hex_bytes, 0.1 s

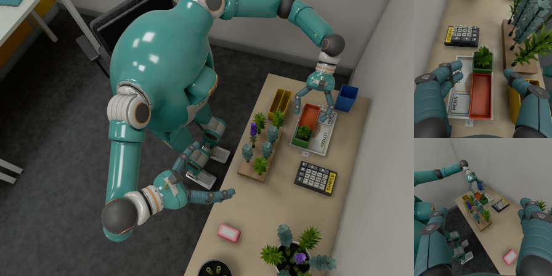R -87 665 232, 75 40 52, 54 9 -84, 126, tips 0 -75 146, 12 74 147, -12 74 147. L 236 931 517, -27 71 -65, -92 0 39, 74, tips 0 46 146, 12 -45 147, -12 -45 147. Base. Camera 1854, -13 89 43, 99 14 0

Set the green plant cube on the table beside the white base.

8008008008008008000008008008008008008008008008007DE7FD8768008008006B2800800800800800800800800800800800800
